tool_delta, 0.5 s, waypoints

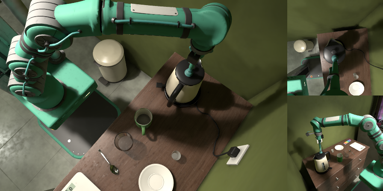R 175 711 339, 4 100 6, 80 0 -59, 40. Camera 952, 0 95 33, 100 0 0

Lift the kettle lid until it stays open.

R499498520500500500460
